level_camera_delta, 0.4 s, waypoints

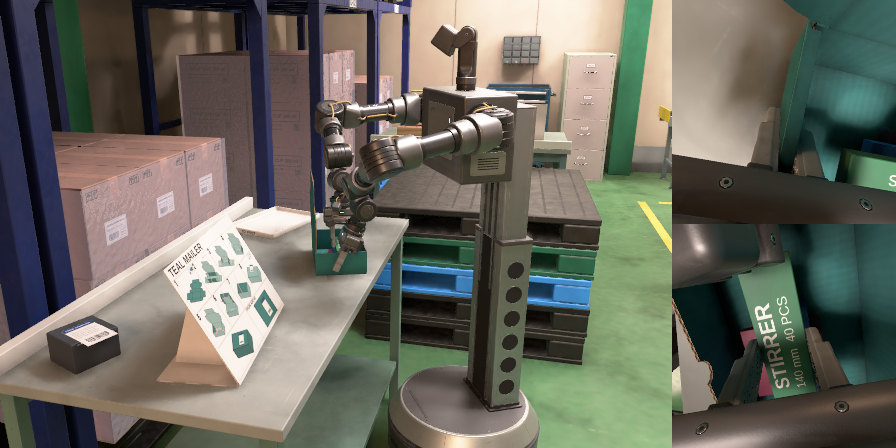R 9 674 1954, 1 99 -14, -100 0 -8, 41. L -7 711 1835, -41 91 -3, -8 0 100, 9. Base. Camera 1589, 0 30 95, 100 1 0

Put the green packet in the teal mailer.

R500511496500500500512 L500500500500500500498 B500500500
